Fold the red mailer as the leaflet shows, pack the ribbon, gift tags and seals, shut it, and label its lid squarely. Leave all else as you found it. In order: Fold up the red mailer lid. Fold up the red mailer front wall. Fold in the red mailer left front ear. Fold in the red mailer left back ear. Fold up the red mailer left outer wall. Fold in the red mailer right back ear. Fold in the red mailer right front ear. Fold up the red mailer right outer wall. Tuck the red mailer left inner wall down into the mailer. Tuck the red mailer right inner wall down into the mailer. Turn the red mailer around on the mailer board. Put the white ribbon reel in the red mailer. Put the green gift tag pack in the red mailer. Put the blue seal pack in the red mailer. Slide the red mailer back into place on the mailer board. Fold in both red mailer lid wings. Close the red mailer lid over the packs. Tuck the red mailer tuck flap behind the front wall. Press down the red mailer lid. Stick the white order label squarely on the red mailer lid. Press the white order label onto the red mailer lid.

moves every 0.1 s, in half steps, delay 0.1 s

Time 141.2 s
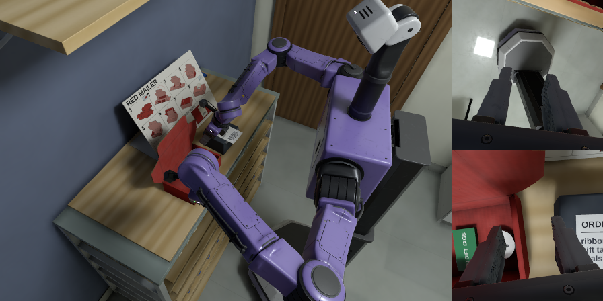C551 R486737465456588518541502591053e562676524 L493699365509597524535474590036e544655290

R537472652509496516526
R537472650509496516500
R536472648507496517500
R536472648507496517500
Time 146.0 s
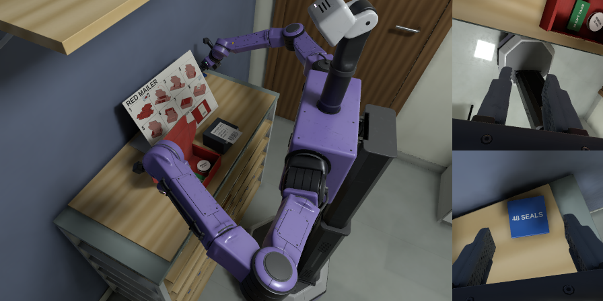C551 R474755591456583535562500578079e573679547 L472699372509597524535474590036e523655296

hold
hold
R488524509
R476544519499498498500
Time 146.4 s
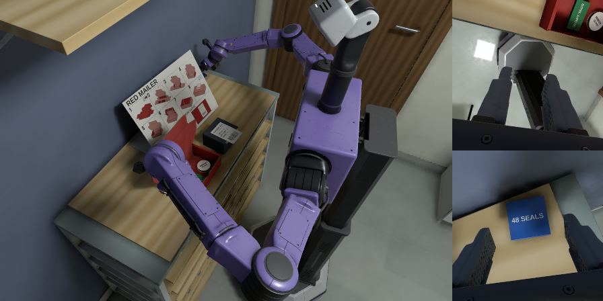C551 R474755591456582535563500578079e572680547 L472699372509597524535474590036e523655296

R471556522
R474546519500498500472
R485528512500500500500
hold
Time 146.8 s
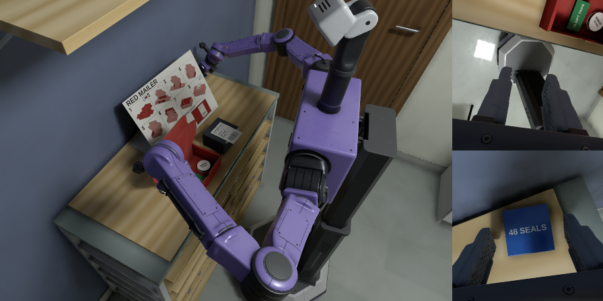C551 R470763595456583535562500578055e564685544 L472699372509597524535474590036e523655296

hold
R499506502
R499506502500500500497
hold
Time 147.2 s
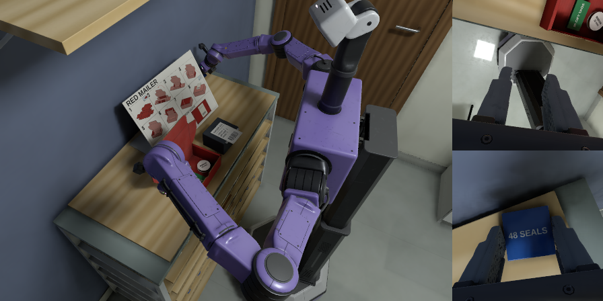C551 R470763595456583535562500578054e564685544 L472699371509597524535474590036e523655296

R501498502
R504488499
R519466493
R533446485
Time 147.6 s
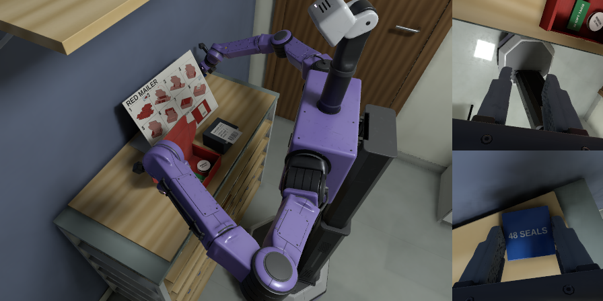C551 R470762595456583535562500578054e565684545 L472699372509597524535474590036e523655296

R533452485
R520470488
hold
hold
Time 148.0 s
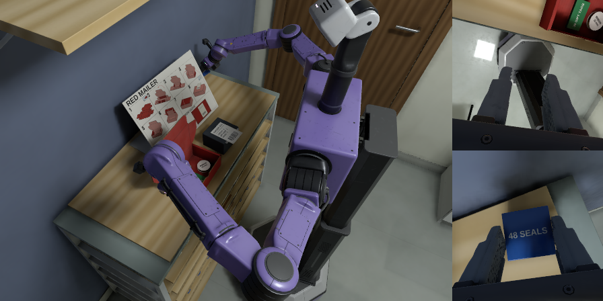C551 R474755593456583535562500578054e572680547 L473699371509597524535474590036e523655296

hold
hold
hold
hold
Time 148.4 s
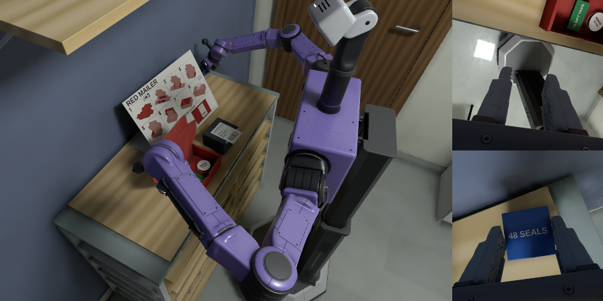C551 R474756593456583535562500578054e572680547 L472699372509597524535474590036e523655296

R502498499
hold
hold
hold
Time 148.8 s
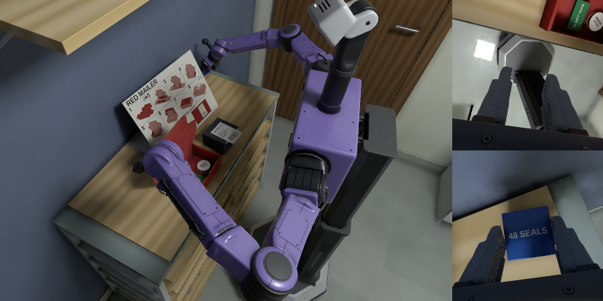C551 R474755593456583535562500578054e572680547 L472699372509597524535474590036e523655296

B499500500
B491500500
B476500500
B459500500
B449500501
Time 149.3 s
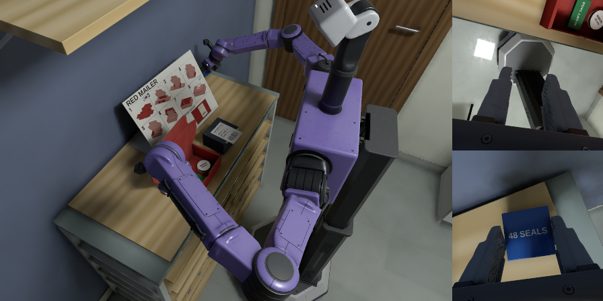C551 R479757592457583534562500578054e580680545 L476700371510597524535474590036e531655294

B447500501
B454500501
R494504500 B469500501
B487500501
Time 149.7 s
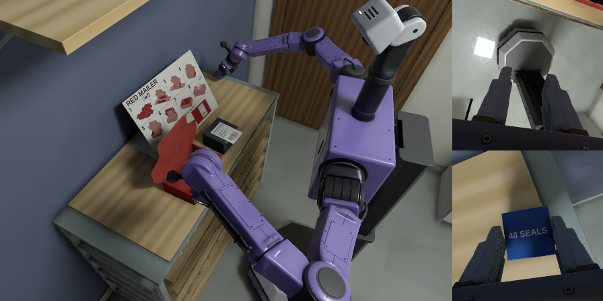C551 R500754585456583535562500578054e598680539 L499698363509597524535474590036e549655288

hold
hold
hold
hold
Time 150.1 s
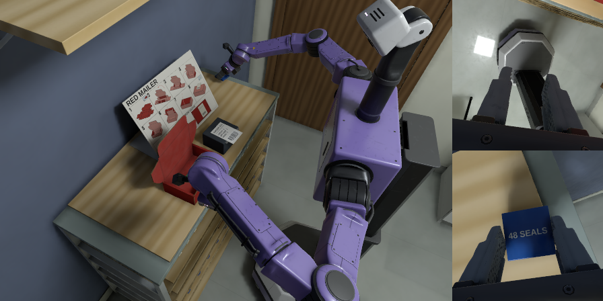C551 R499756584456583534562500579054e598680539 L497700363510597524535474590036e549655288

hold
hold
hold
hold
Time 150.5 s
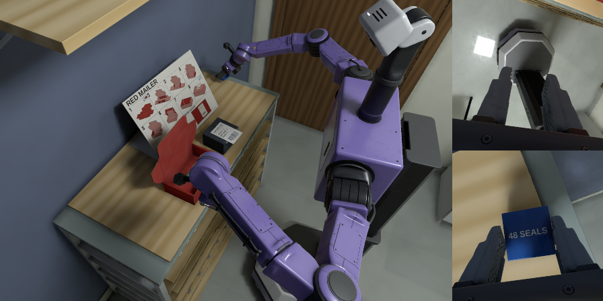C551 R500755584456583535562500578054e598680539 L499699363509597524535474590036e549655288

hold
hold
R501482450500486500500
R500466401502470499500
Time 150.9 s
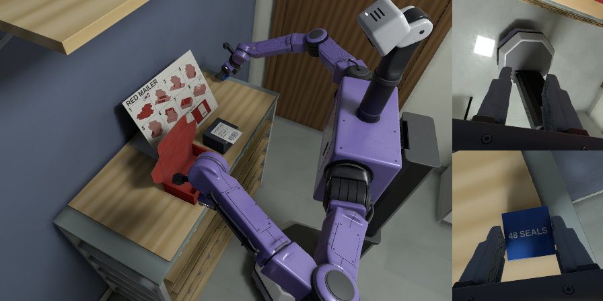C551 R500755584456583535562500578054e598680539 L498699363509597524535474590036e549655288

R499452359502458501500
R501446351502456501500
R500446349502456501500
R498448349502456499500
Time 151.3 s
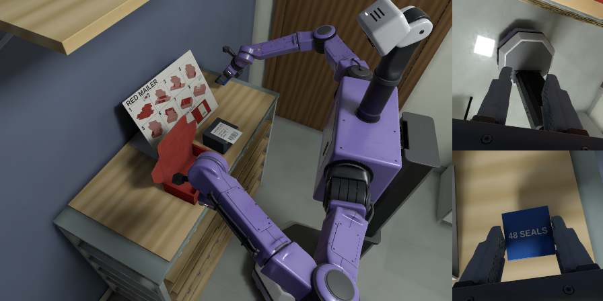C551 R500748562449582525543499590054e608675541 L498699363509597524535474590036e549655288

R499450351502456499500
R498450349500454500500
R501448351500454500500
R500448349500454500500
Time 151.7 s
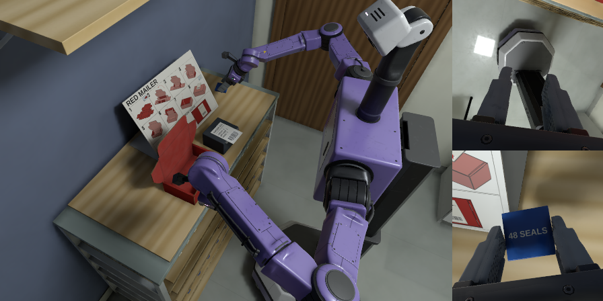C551 R499739536444582512518498598054e611673541 L498699363509597524535474590036e549655288

R500448349502456499500e483494498
R498450347502456499500e474488497
R494456348502456499500e464488495
R487464348500454500500
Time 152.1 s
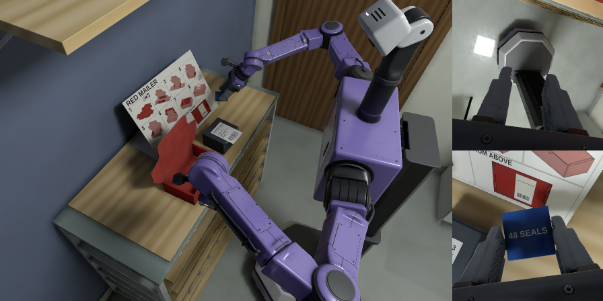C551 R499730511443582498492496600054e607671541 L498699363509597524535474590036e549655288

R473484350501454502500
R461504351501454502500
R452522354502454501500
R448528355502456499500
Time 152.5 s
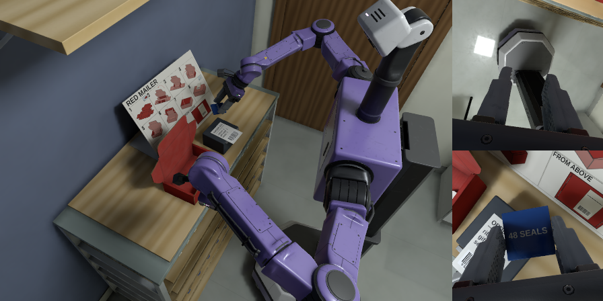C551 R494728485445582484465495594054e592669537 L498699363509597524535474590036e549655288

R446530355502456499500
R446530355500456500500
R446528355501456502500e395520427
R448528355501456502500e399530418
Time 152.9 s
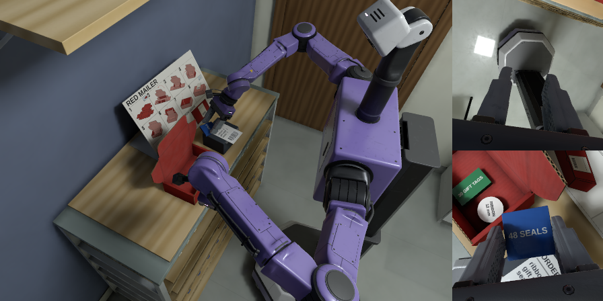C551 R486732463450582473445494583054e577669530 L498699363509597524535474590036e549655288

R446530355502456501500
R446530355502456501500
R446536357501456502500
R449544365501458502500
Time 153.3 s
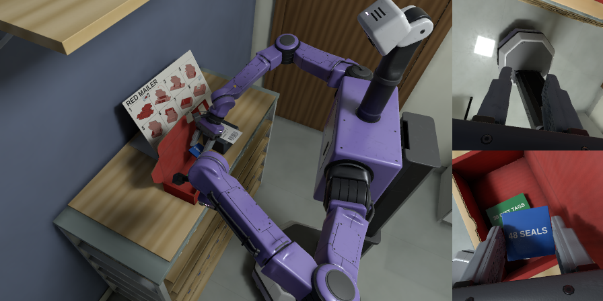C551 R475738435460583461423493563054e556675509 L498699363509597524535474590036e549655288

R453574390501468502500
R461600419
R475604453
R483588476
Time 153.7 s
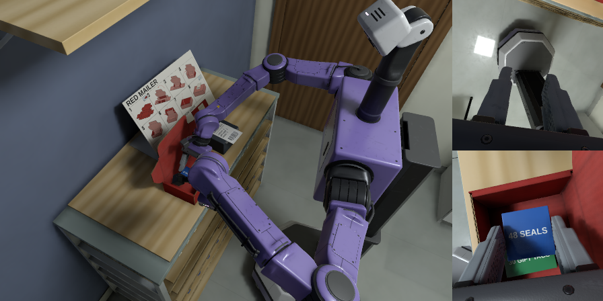C551 R468751416468583454413493548054e548686491 L498699363509597524535474590036e549655288

R490560492
R496540499
R498522501
R501512502
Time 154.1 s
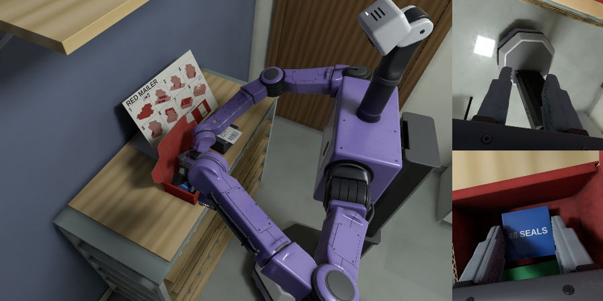C551 R466761414467583454413493549054e548691487 L498699363509597524535474590036e549655288

R500506500
R501504502500500500509
hold
hold
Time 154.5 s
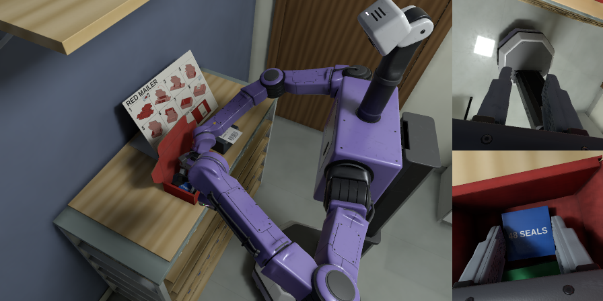C551 R466762414467583454413492549059e548691487 L498699363509597524535474590036e549655288

hold
hold
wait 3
R498500501
hold
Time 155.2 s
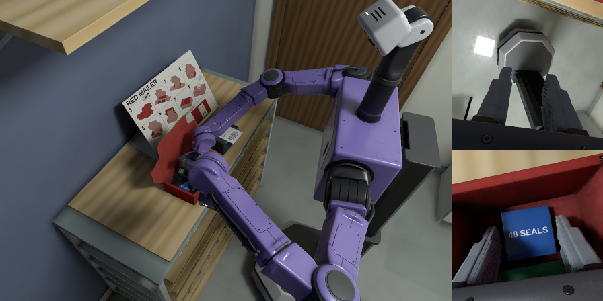C551 R466763414467583454413492549063e548692487 L498699363509597524535474590036e549655288

hold
hold
R506464509
R511428518
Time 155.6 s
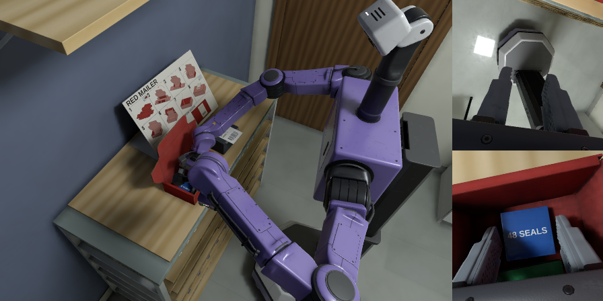C551 R466762414467583454413493549063e548691488 L498699363509597524535474590036e549655288

R515398525
R516398522
R512428515
R506462507
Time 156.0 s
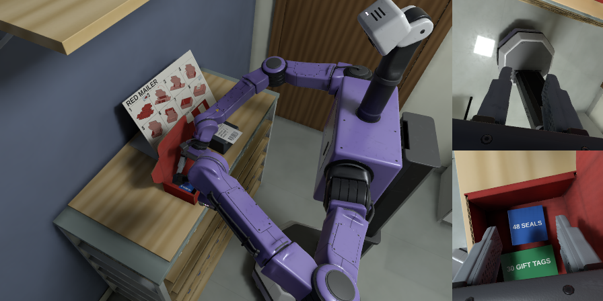C551 R469745418467583454413492549063e549682496 L498699363509597524535474590036e549655288

hold
hold
hold
R501502502
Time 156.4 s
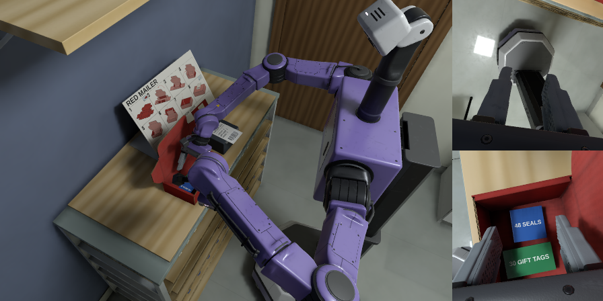C551 R469744418467583454413492549063e550681496 L498699363509597524535474590036e549655288

R499508519499502498500
R497530563501508489500e515532525
R498562629502516479500e529558546
R512600696503522464500e551584565
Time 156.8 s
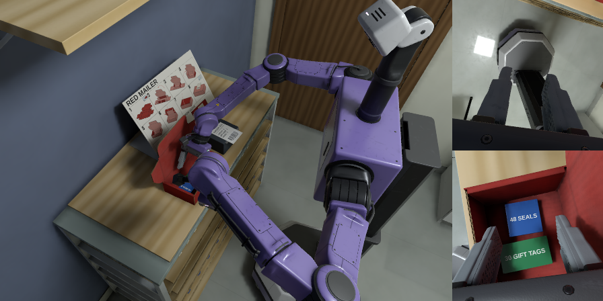C551 R468747424469584456414495551063e550682498 L498699363509597524535474590036e549655288

R540630744501526456500e568596575
R572644756499526451500e580594572
R592632730500524454500e577578562
R592624678502518460500e561560541
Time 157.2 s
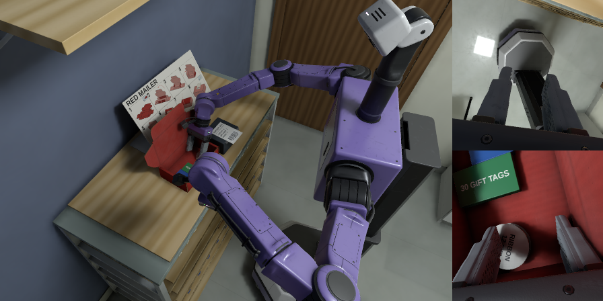C551 R474762461483589457423514562062e560696509 L499699363509597524535474590036e549655288

R491504496498498501500 L492502508 B500500500
hold
hold
hold
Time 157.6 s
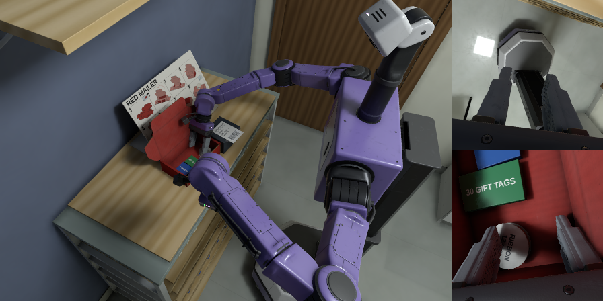C551 R475762463484589457423517562063e562697511 L498699363509597524535474590036e549655288

hold
R502496493
R506490490
R509480489
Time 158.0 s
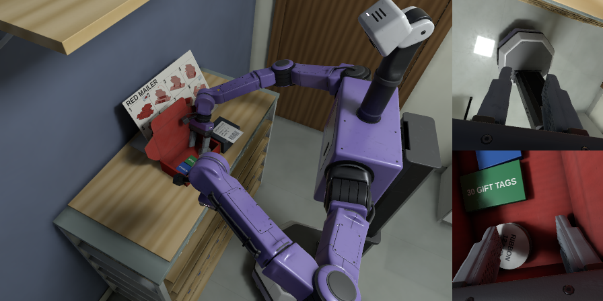C551 R475762462484589457423516562063e562697512 L498699363509597524535474590036e549655288

R511470489501500502487 L500500500
R516450483
R521436478504498499480
R525430470525494491500
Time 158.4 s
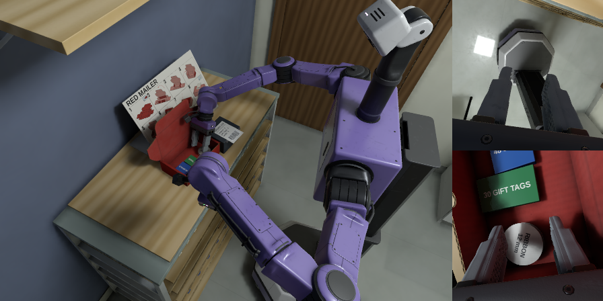C551 R478754460483589458423515562034e563694515 L498699363509597524535474590036e550655288

R533438462552490484500
R537450453569488479500
R540462448573488478500
R540480448552492486500
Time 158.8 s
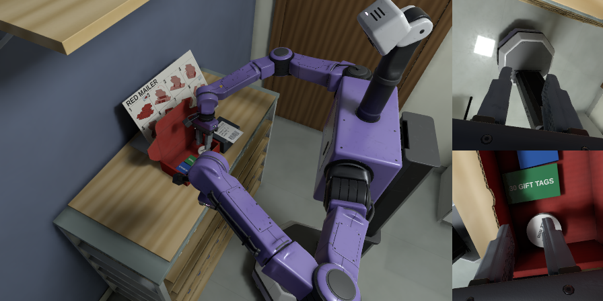C551 R483746454493598483421505560034e557684511 L498699363509597524535474590036e550655288

R535494453529496492500
R525504470510498497500
hold
hold
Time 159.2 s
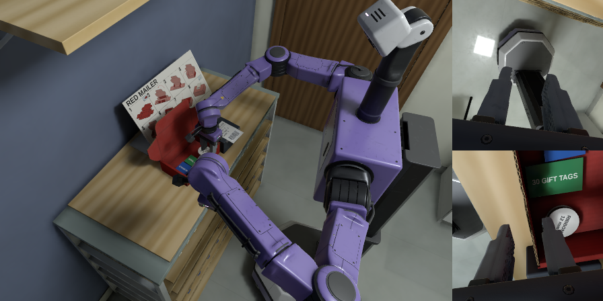C551 R488745446499600501419499558034e551676501 L498699363509597524535474590036e550655288

hold
hold
hold
hold
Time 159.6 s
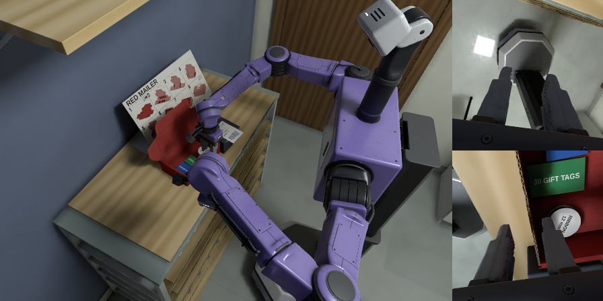C551 R488745446499600500419499558034e551676501 L498699363509597524535474590036e550655288

R499524511499500498500
R494550516499498498500
R494572516
R496572507500498500466
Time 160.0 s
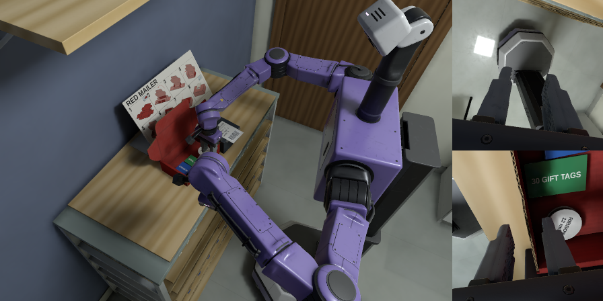C551 R488749448500600500419500558034e551678501 L498699363509597524535474590036e550655288

R501550502
hold
R501514502
hold
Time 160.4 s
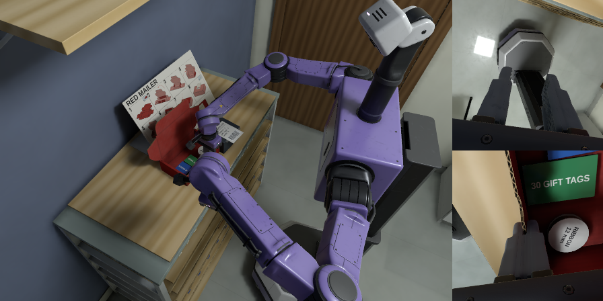C551 R487756448499600501418499558003e551682499 L499699363509597524535474590036e550655288

R499514502498500499500
hold
R501510502
R500506500
R502504491
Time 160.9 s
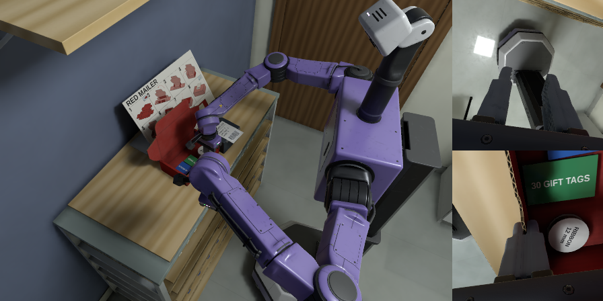C551 R487756448500600500418500558002e551682500 L499699363509597524535474590036e550655288

R503502481500498500500
R504502462500494500500
R506502446500492500500
R508502431500490500500
